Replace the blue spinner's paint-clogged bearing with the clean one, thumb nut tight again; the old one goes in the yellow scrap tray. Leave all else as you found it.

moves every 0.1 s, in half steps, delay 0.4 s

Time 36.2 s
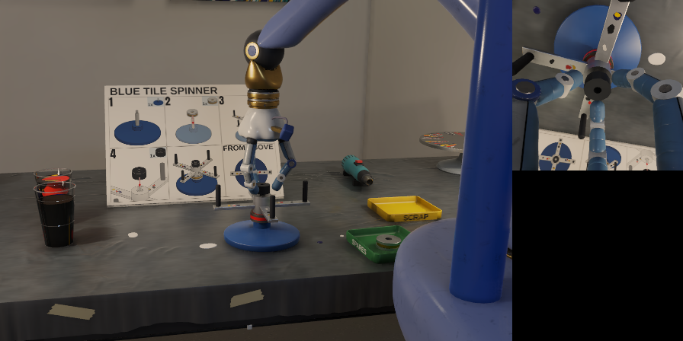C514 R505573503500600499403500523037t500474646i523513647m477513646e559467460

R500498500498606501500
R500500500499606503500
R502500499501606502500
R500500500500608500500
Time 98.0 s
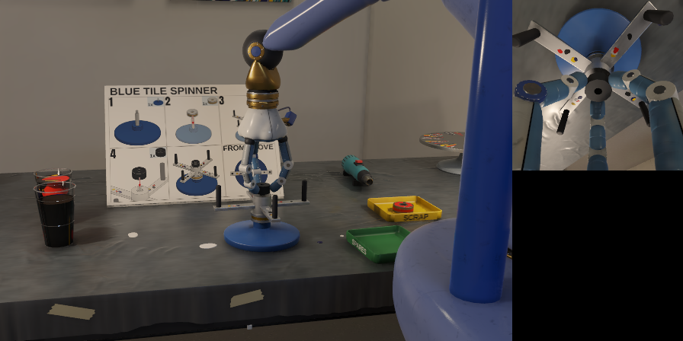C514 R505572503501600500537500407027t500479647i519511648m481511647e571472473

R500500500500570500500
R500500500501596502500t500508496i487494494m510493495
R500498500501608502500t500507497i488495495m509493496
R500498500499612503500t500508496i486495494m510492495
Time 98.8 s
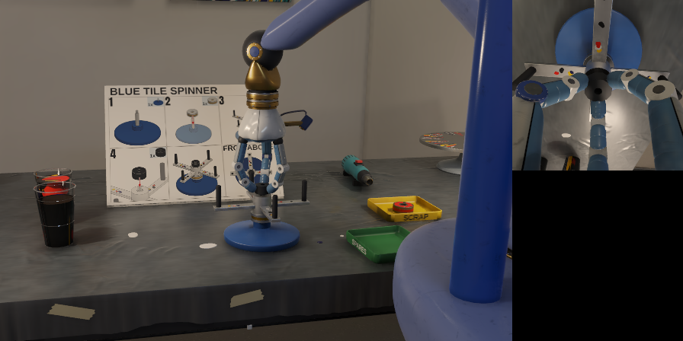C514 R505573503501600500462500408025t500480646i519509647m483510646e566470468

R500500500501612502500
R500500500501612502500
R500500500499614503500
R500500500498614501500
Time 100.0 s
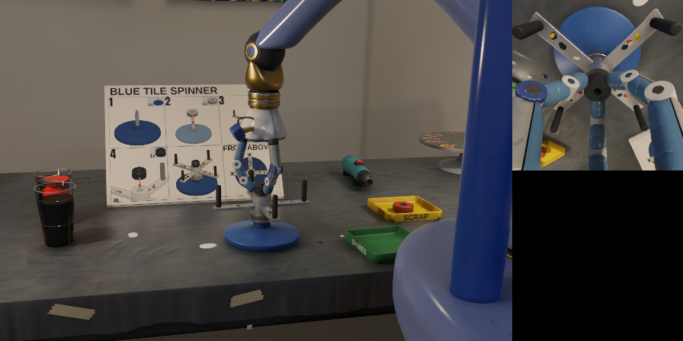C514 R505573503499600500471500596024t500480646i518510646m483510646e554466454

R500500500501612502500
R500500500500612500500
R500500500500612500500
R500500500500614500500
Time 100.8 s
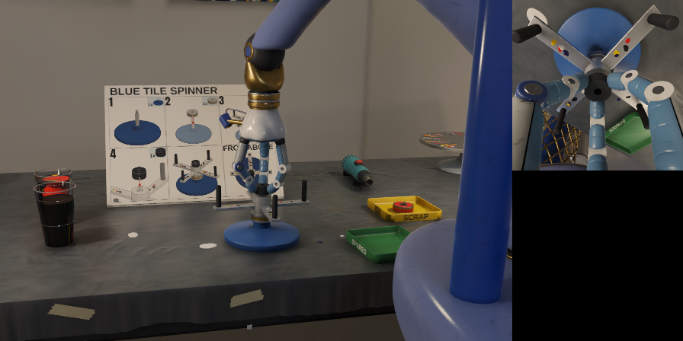C514 R505573503500600500594500534024t500480646i517510647m482510646e545468446

hold
R500500500
Rt500508497i489495495m509493495
R500500500500498500500t500503499i496498499m503498499
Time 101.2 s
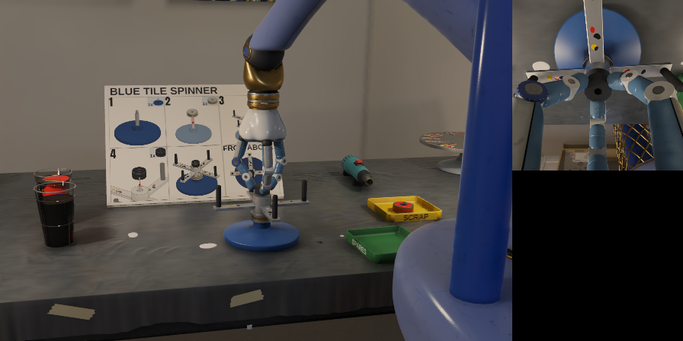C514 R505573503500600500593500464024t500480646i518510647m483510646e541470442

R500500500500496500500t500499500i501500500m499500500
R500500500500492500500t500499500i501501500m499501500
R500500500500480500500t500498500i501501500m499501500
R500500500500444500500t500498500i502501500m498501500
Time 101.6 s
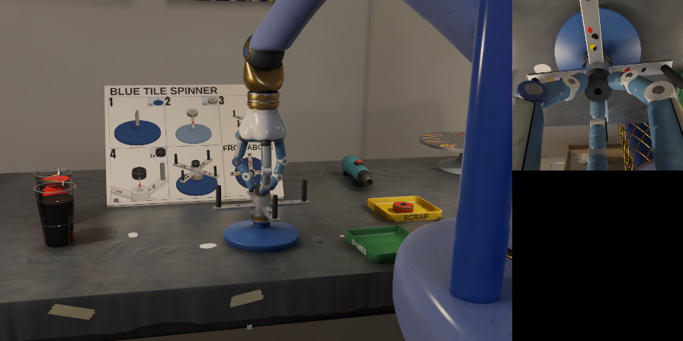C514 R505573503500600500593500464025t500480646i518510647m483510646e541470442

R500500500502408499500t500496500i503501500m496502500
R500500500502390499500m497502500
R500498500500384500500
R501498502500384500500t500499500
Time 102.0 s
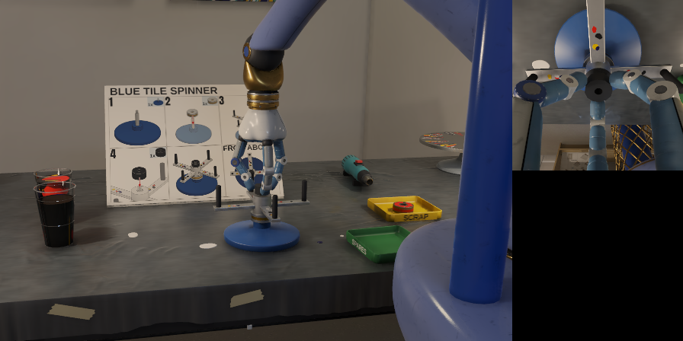C514 R505573503500600500597500475029t500478647i520512647m481511647e542470442

R503498501499386498500
R502500499499384498500
R500500500500384500500i500500499
R500500500500386500500
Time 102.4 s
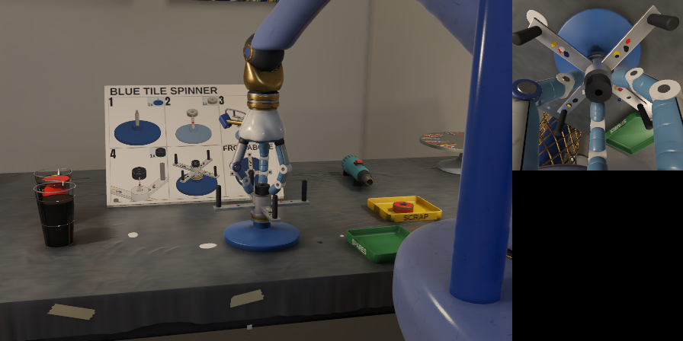C514 R505573503499600501580500560036t500474647i522513647m478513647e547468448

R500498500500386500500
R500498500499386498500
R501500502499386498500
R500500500500386500500
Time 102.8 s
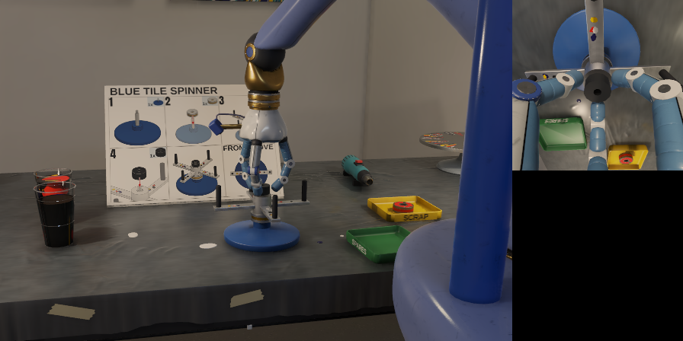C514 R505573503499600500520500598036t500474647i522513647m477513647e551467451

R500500500500384500500
R500500500502386499500
R500500500501386497500
R500500500499384498500e515506519
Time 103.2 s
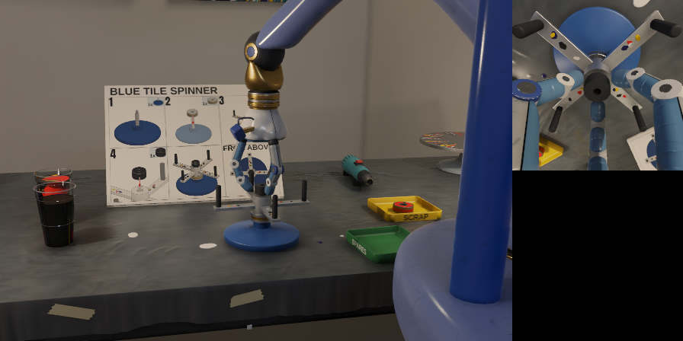C514 R505573503499600499433500574036t500474647i522513646m477513647e557467458

R500500500499384498500
R500500500500384500500
R500498500500386500500
R500498500499386498500
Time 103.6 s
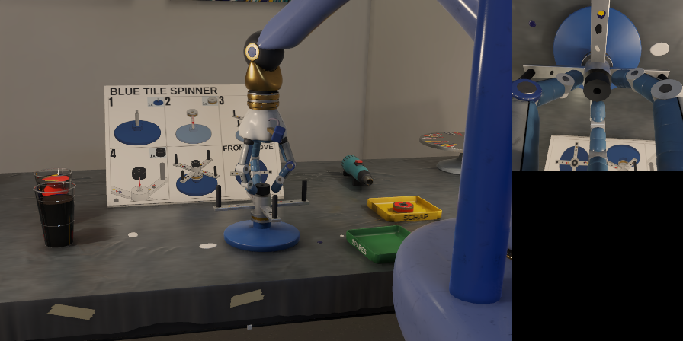C514 R505573503500600499400500501036t500474647i522513646m477513647e561468462

R500500500501386497500
R500500500502384499500
R502500499500386500500
R502500499499386498500
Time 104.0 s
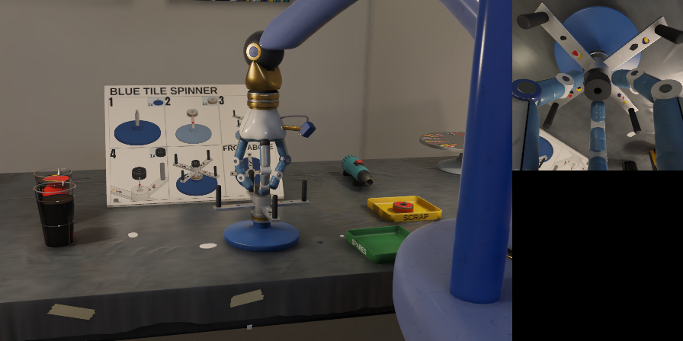C514 R505573503501600499432500427036t500474647i522513646m477513647e565469466

R500500500499392498500
R500500500500432500500
R500500500500474500500
hold
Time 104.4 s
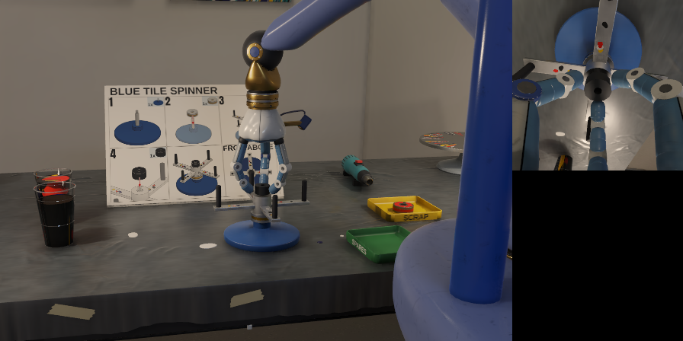C514 R505573503501600500508500400036t500474647i522513646m477513647e569472471

hold
Rt500503500i498499500m503498500
R501500502t500505500i496498500m505497500
Rt500505500
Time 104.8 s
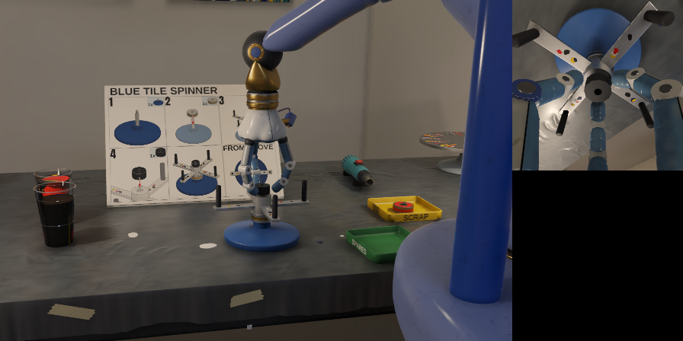C514 R505573503501600500538500407036t500474647i522513646m477513647e570473473

R502500499500502500500t500505500i496498500m505497500
Rt500505500i496498500m501499499
R500500500500506500500t500502499i497499499m504497498
R500500500500518500500t500507496i492496496m509495495
R500500500501538502500t500510495i488494494m514492493
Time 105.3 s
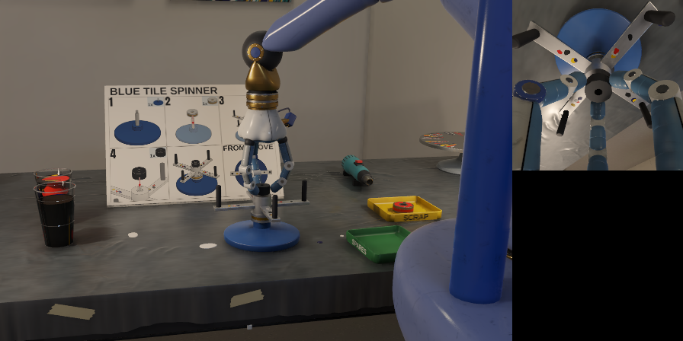C514 R505573503501600500537500407028t500479647i520511647m481511647e570473473

R500498500501570502500t500508496i491495495m511494495
R502498499501596502500t500507497
R500498500498608501500i490495496m510493495
R500498500498612501500t500509496i489495495m511492494
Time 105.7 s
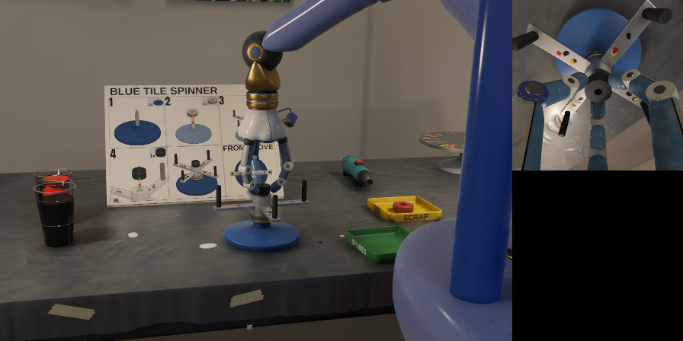C514 R505573503501600500532500405026t500480647i519510647m482511647e570473472

R500498500500614500500t500510496i487494494m513492494
R500498500501614502500i486494494
R500498500501612502500
R500498500500612500500
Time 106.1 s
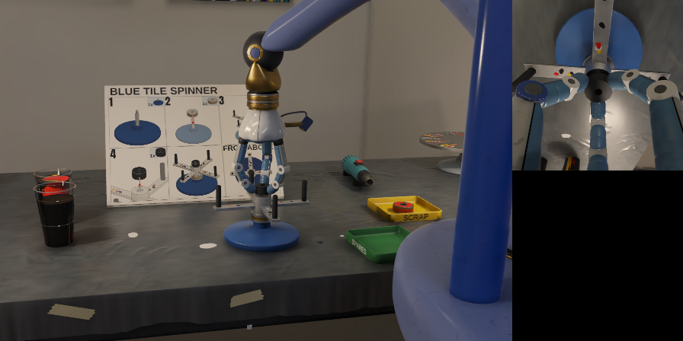C514 R505573503500600500471500404025t500480646i519510646m482511646e567471469

R500498500500614500500m513491493
R500498500501614502500
R500498500501612502500
R500498500499612503500
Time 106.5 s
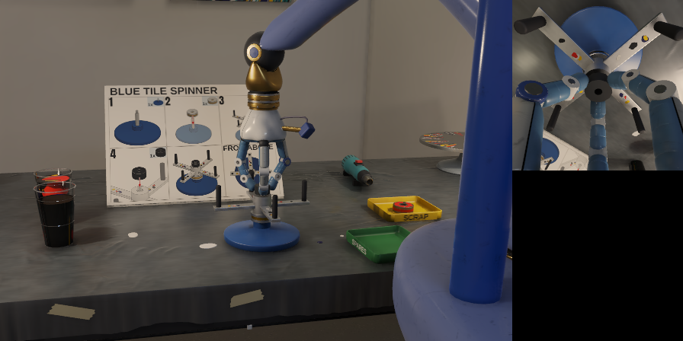C514 R505573503500600499407500464025t500480646i518510646m483510646e562468463

R500498500499614503500
R500498500500614500500
R500498500500612500500
R500498500501614502500
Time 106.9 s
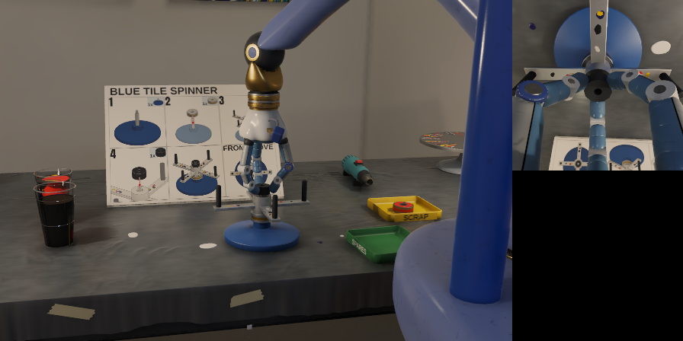C514 R505573503500600500410500544025t500480646i518510646m482510646e558467459

R500498500501614502500
R500498500501612502500
R500500500500614500500
R500500500500614500500e473506472
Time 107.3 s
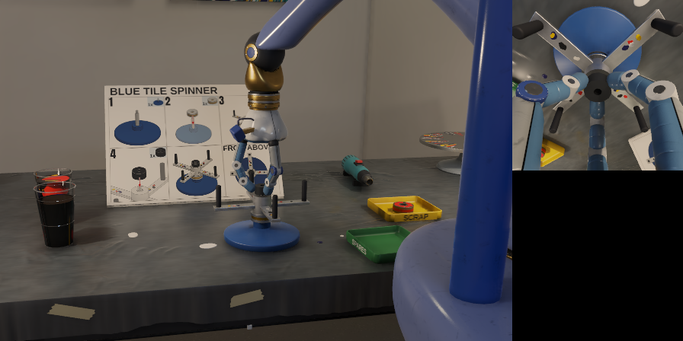C514 R505573503500600499460500592025t500480646i518510646m482510646e555467456

R500500500501612502500t500511495m514493494
R500498500501612502500
R500498500500614500500
R500500500500614500500
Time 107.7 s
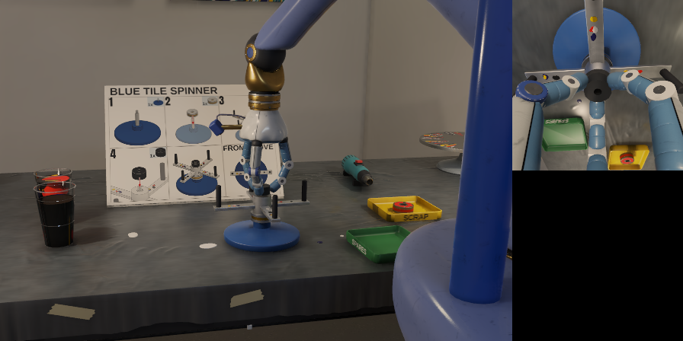C514 R505573503500600500541500591025t500480646i518510646m482510646e551467451

R500500500500614500500
R500500500501604502500
R500500500500566500500
R502500499500526500500
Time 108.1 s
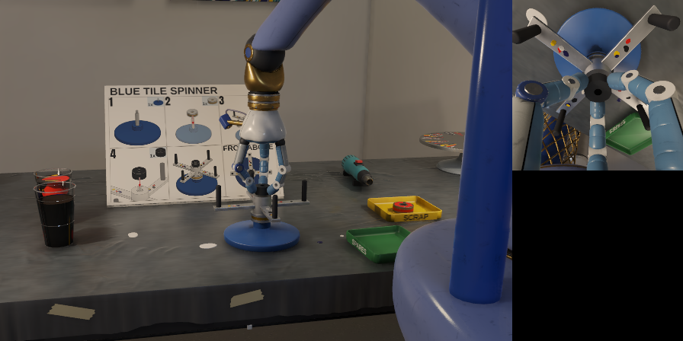C514 R505574503500600500594500533025t500480646i518510646m482510647e545468446

Rt500509496i490494494m511493494
Rt500507497i492495496m509494496
hold
R500498500m509495496
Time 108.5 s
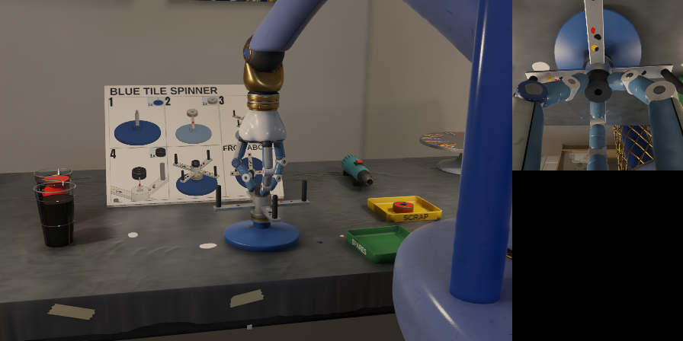C514 R505574503500600500594500466025t500481646i518510646m482510647e541470442

Rt500504498i495498498m505498498
Rt500501500i499500500m501500500
R500500500500496500500t500499500i501500500m499500500
R500500500500488500500t500498500i501501500m499501500
R500500500500462500500t500498500i502501500m498501500
R500500500500424500500t500497500i502501500m498501500
R500498500500398500500t500497500i503501500m497502500
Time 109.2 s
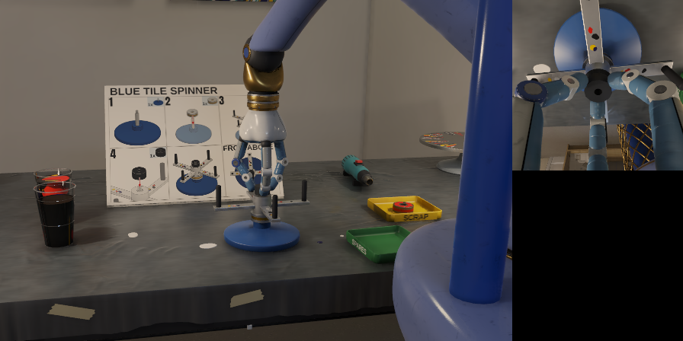C514 R505574503500600500593500464026t500480646i519510646m482511647e541470442

R503498501500386500500i502501500
R503498501502384499500t500498500
R500500500502386499500
R500498500500386500500
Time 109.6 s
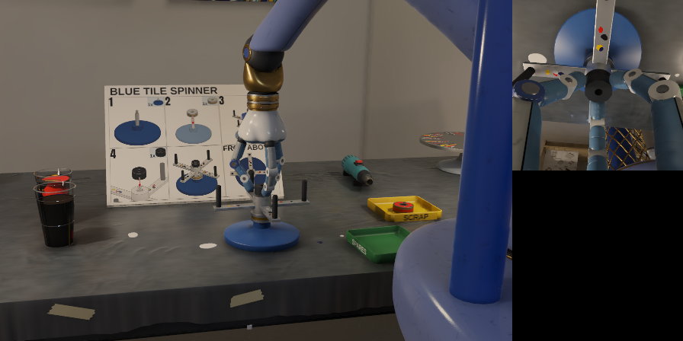C514 R505574503500600500600500502032t500476647i521512646m479512647e544469445

R501498502499384498500
R501500502499384498500
R500500500500386500500
R500500500500386500500
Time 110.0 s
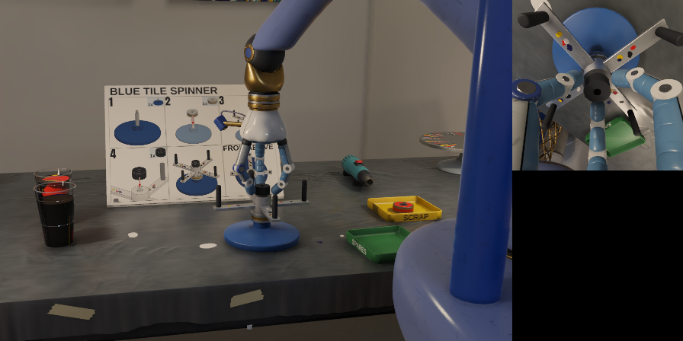C514 R505574503500600501566499575036t500474647i523512647m478513647e549467449

R500498500499386498500
R500500500499386498500
R500500500500386500500
R500500500500386500500e516502518
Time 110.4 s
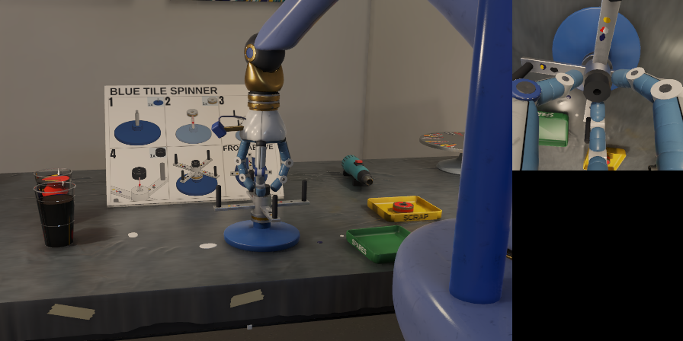C514 R505574503499600500499500600036t500474647i523513647m477513647e553467453

R500500500499384498500
R500500500501384497500
R501500502502386499500
R500498500500386500500
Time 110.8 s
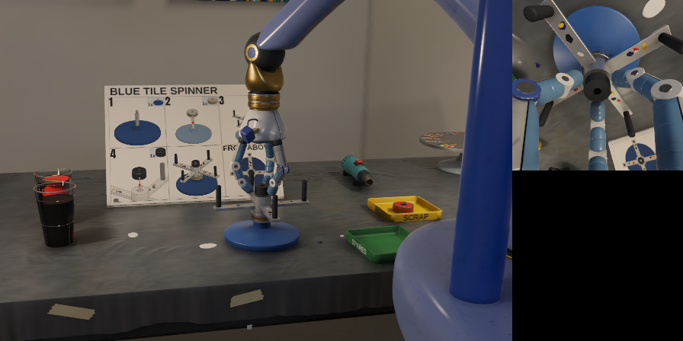C514 R505573503499600500426500567036t500474647i523513647m477513647e558467458

R500498500499384498500
R500500500499384498500
R502500499499386498500
R500500500500386500500
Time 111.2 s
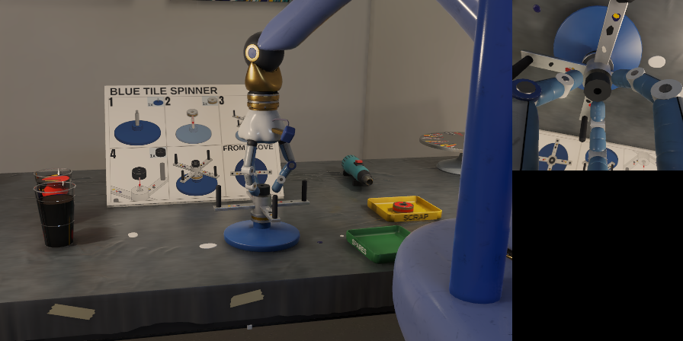C514 R505573503500600500400500491036t500474647i523513647m477513647e561468462

R500500500502386499500
R500500500502386499500
R502500499499384498500
R500500500500410500500
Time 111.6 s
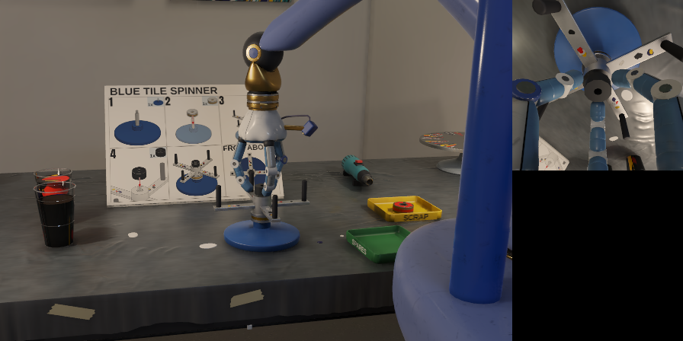C514 R505573503501600499440500420036t500474647i523513647m477513647e565470467

R500500500500454500500
hold
hold
hold
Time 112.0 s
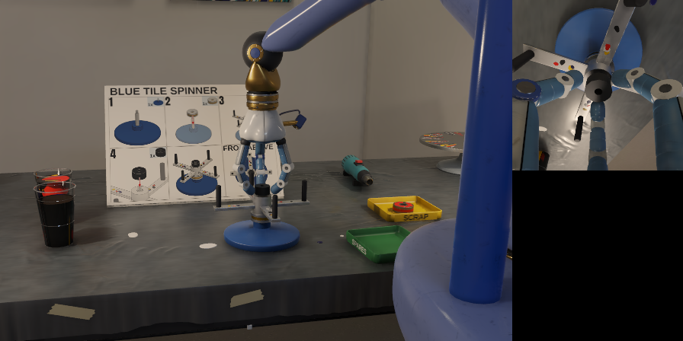C514 R505573503501600500527500404036t500474647i523513647m477513647e570473473

hold
hold
hold
R502500499
